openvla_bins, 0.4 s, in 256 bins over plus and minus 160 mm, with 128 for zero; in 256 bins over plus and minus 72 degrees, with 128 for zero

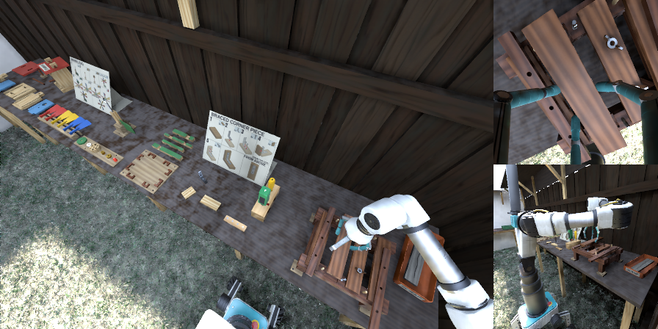R 365 302 775, 0 56 83, 2 83 -56, 60, tips 0 -33 199, 37 21 200, -30 17 199. Base. Camera 988, -1 -57 -82

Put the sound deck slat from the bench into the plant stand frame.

129 144 148 128 128 128 67 128 131 127 122 125 126 131 127 127 128 128 128
